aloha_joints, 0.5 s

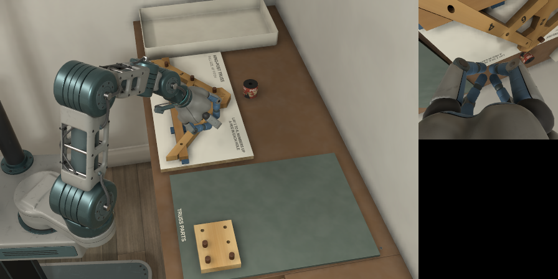R joints 34 -96 13 118 17 18 14, 496 268 109, 48 29 -83, 64 53 56, 16, tips 0 -18 156, 15 0 155, 0 17 155, -17 0 155. Torso joints 584. Base. Camera 472 -750 1115, 1 68 -73, 100 -3 -2
[0.586, -1.675, 0.223, 2.059, 0.305, 0.319, 0.247, 0.10, 0.000, -0.018, 0.156, 0.015, 0.000, 0.155, 0.000, 0.017, 0.155, -0.017, 0.000, 0.155, 0.584, 0.000, 0.000, 0.000]

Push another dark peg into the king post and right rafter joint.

[0.756, -1.720, 0.017, 2.302, 0.338, 0.346, 0.116, 0.15, 0.000, -0.022, 0.157, 0.021, 0.000, 0.158, 0.000, 0.021, 0.158, -0.022, 0.000, 0.158, 0.584, 0.000, 0.000, 0.000]
